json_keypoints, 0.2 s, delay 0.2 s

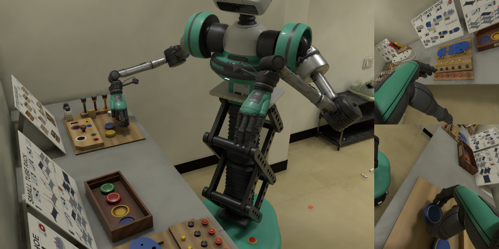R 247 -510 56, 0 -1 -100, 62 79 -1, 48, tips 15 17 124, 24 80 125, 6 80 126, -10 40 61, -21 40 55. L 456 230 314, 0 0 -100, -100 0 0, 96, tips 15 12 123, 21 -106 124, 4 -106 125, -13 -107 122, -28 -104 102. Base. Camera 1344 621 844, -73 -50 -46, -57 82 -1
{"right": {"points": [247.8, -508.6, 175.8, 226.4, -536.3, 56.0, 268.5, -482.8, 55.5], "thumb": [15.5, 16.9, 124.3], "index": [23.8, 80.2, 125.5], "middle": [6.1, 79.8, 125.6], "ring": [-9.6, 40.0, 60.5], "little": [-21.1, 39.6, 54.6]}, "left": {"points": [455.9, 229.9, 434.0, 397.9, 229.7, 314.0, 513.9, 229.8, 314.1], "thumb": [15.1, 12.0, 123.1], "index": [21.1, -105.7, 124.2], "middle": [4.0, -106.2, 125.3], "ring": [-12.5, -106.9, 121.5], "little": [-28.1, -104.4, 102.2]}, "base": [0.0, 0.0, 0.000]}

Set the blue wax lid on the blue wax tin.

{"right": {"points": [266.7, -573.5, 200.3, 249.6, -595.6, 80.5, 282.7, -553.4, 80.1], "thumb": [15.1, 25.3, 123.4], "index": [23.5, 77.2, 125.3], "middle": [6.2, 72.6, 124.4], "ring": [-9.5, 40.9, 57.5], "little": [-21.3, 40.8, 52.0]}, "left": {"points": [456.2, 229.3, 433.9, 398.2, 229.3, 313.9, 514.2, 229.3, 313.9]}}
